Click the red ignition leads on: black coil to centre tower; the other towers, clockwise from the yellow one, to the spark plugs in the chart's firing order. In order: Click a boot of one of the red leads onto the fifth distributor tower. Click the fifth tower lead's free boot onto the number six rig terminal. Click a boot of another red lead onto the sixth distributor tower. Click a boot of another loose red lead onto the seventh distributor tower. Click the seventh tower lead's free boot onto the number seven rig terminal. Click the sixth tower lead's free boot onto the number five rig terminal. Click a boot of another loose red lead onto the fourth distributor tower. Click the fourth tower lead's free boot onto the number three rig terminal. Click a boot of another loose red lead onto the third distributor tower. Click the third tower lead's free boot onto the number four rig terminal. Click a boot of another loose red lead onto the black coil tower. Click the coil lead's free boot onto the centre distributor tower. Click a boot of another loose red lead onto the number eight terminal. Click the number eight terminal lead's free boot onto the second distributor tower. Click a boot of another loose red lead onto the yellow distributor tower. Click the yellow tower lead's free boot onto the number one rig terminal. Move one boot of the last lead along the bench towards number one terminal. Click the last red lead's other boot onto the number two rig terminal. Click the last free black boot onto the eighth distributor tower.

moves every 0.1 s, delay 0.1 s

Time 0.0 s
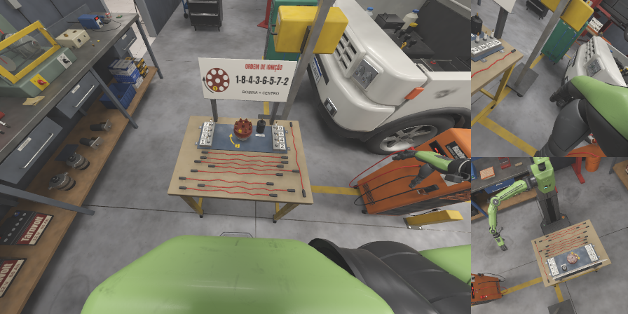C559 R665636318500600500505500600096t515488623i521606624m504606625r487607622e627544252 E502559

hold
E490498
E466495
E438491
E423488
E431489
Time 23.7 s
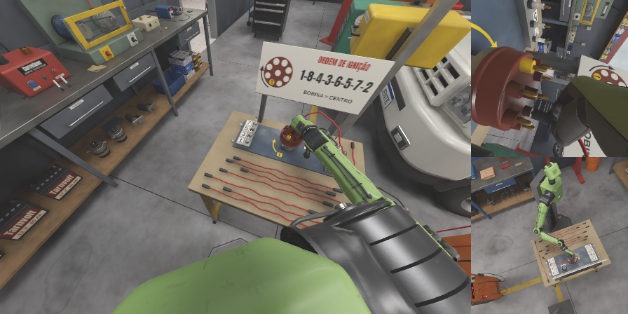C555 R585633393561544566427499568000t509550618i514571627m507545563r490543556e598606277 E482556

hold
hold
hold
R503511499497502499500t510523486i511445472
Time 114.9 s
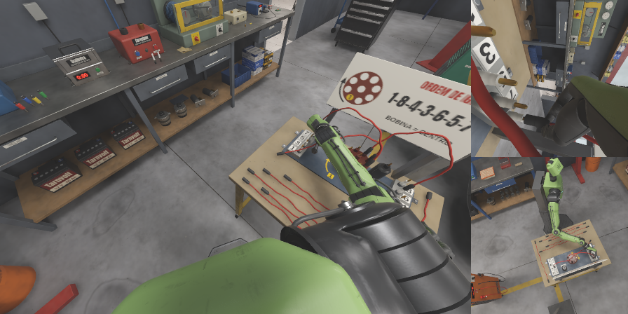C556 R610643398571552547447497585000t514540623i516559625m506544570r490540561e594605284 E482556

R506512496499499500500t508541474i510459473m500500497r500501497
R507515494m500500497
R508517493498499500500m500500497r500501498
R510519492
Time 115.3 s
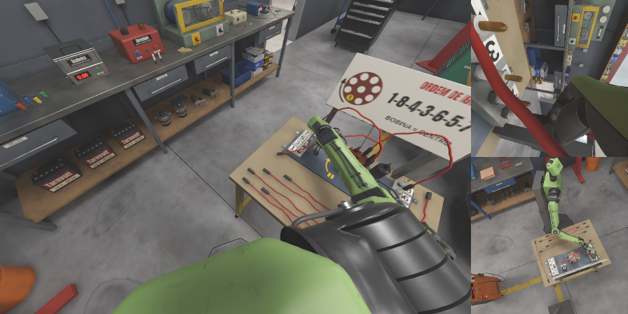C555 R611644398570551549445495583000t513545621i515564625m506544566r490541558e596605284 E482556

R510520492497499500500t509534477i511453472m500501497r500501498
R509522491
R506518493t508528481r500501499
R504517493497501500500
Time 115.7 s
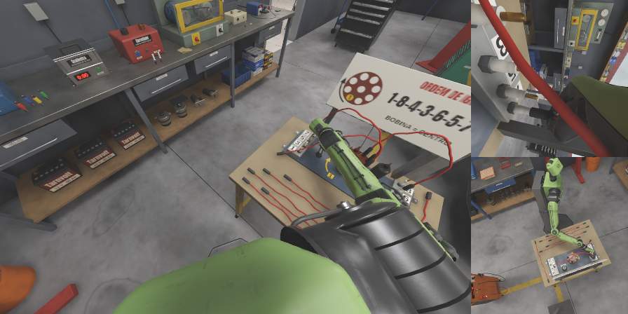C555 R613645397569551552443495582000t513553618i514571626m506545563r490542556e597604282 E482556

R504517494
hold
hold
R500513497t508525483r500501500
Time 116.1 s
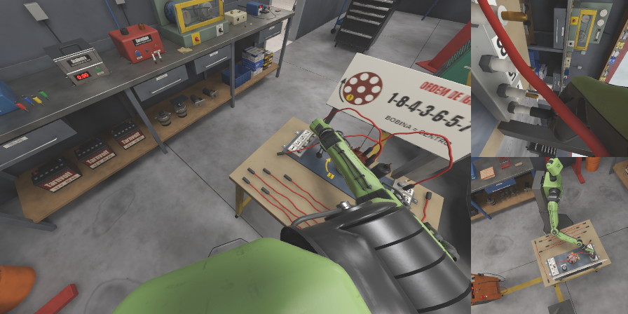C555 R614645397569551552443494582000t513554618i514571626m506545563r490542556e597604282 E482556

R496508499496502499500t507519488i510452478m500499501r500500501
R494505500t504499500i505471492m500498504r500499505
R493503501497502500500t502479505i501492499m500497508r500500507
R494502500t502476505i501500500m500499510r500498508
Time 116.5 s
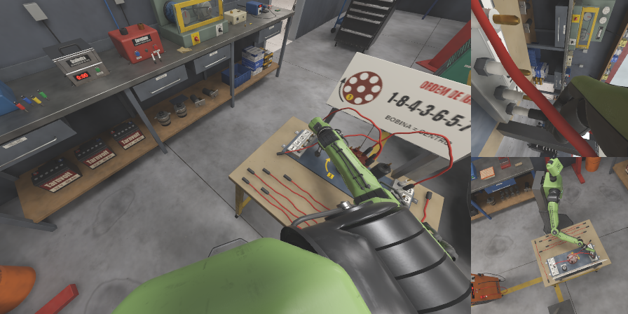C556 R611645397570552550444495583000t514547620i515567626m506544565r490542559e596604282 E482556

R495501497t502476504r500499505
R491494493500498499500t500488502r500499503
R484489488500496500500t500497500i500499499
R476486487501495503500t500502500
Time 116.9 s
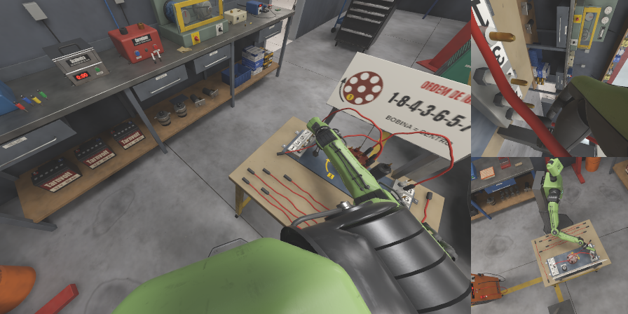C556 R609645396570552549445497583017t515524625i515569626m506543574r490541565e596605281 E482556

R470487487502496506500
R465492487502497511500
R461498485502498516500
R459505482502499521500
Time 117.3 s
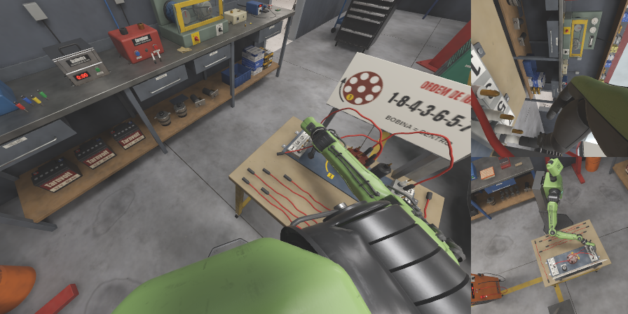C556 R595640390561558554441488580015t515526625i515568625m506543574r490541566e600602276 E482556

R459511480501500524500
R460515478500501526500
R461516476499501527500t500501500i500499501
R463514476498501526500t500509498i500494499r500500499
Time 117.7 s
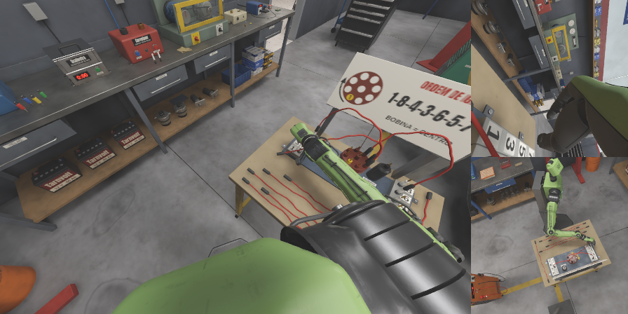C556 R577645382538575555449467580015t515526625i515568625m506543574r490541566e600605270 E482556

R467511477498502524500t500502500i500498500r500499500
R472508480498502521500t500508498i501493498
R477506483498501517500t501515496i502485496m500500497r500500497
R487504489499501510500t499497501i499501501m500500501r500500501
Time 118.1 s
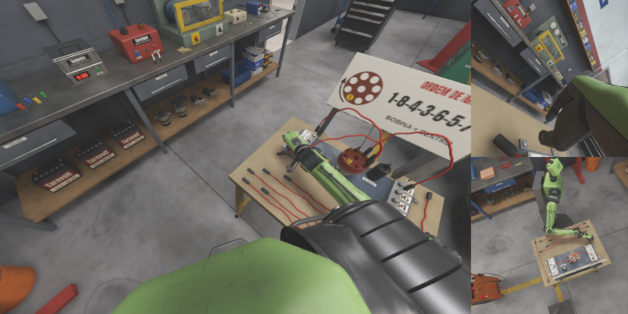C556 R563649373512584552464455582004t516533623i516562624m506543574r490540566e598608264 E482556

R495502496499500504500t499492502r500500501
R500500499
hold
hold
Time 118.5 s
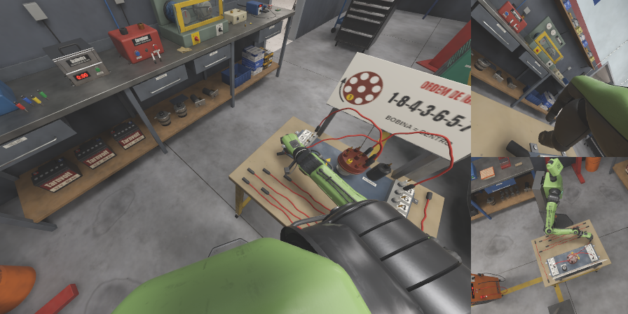C556 R560650371507586551467453582010t515529625i515564626m507543575r490540566e598609262 E482556

R500500500 B499500499
B490500493
B475500481
B462501470
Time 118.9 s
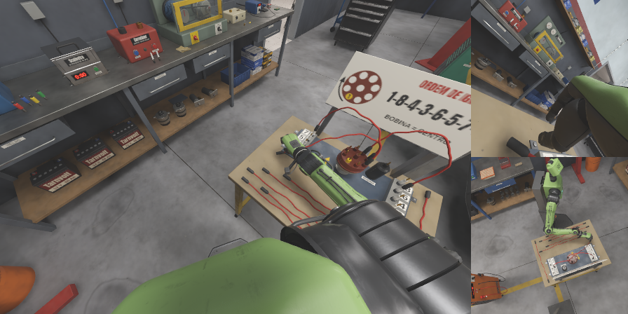C556 R561651371507586551467454583010t515528625i515564626m507543575r490540566e598609262 E482556

R503497495 B458501465
B465501472
B481501485
R496503505 B496500504
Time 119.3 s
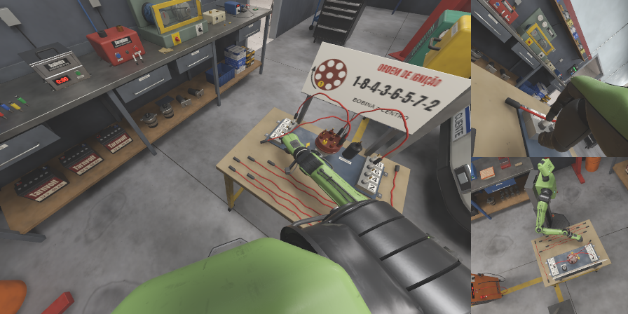C555 R560650372507585552467453582010t515528625i515564626m507543575r490540566e597609266 E482556

R496503506 B502500525
R497502503 B502500539
R499499499 B500500538
B500500524
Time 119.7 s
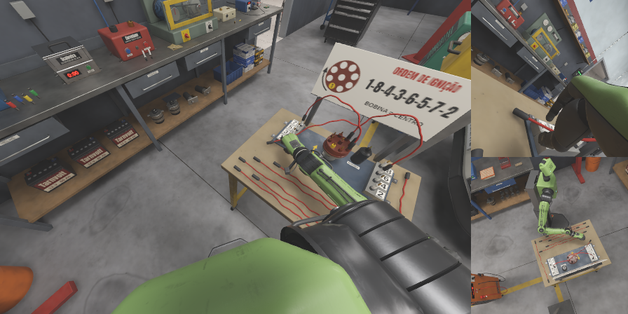C556 R561651371507586551467454582010t515528625i515564626m507543575r490540566e598609260 E482556

hold
R501500501500500500500
hold
hold
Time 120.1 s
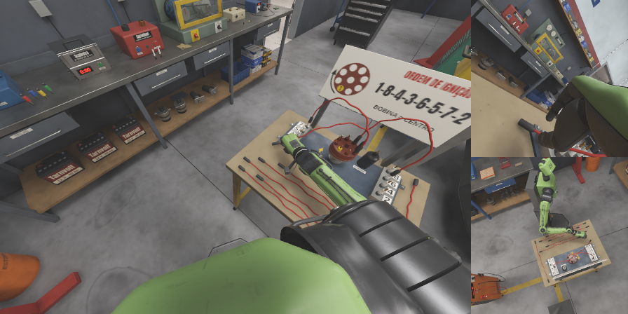C556 R560650371507586551467453582010t515528625i515564626m507543575r490540566e598609261 E482556

hold
hold
hold
R505508515500506504500t500501500i500499500
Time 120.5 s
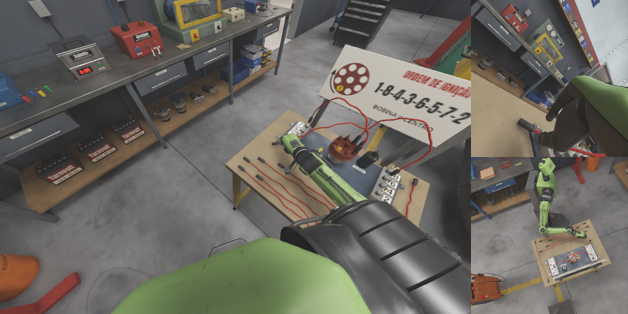C556 R560650371507585551467453582010t515528625i515564626m507543575r490540566e598609262 E482556

R508516528499511507500
R505519531499512508500
R501516526498510507500
R500509515499506505500i500501500
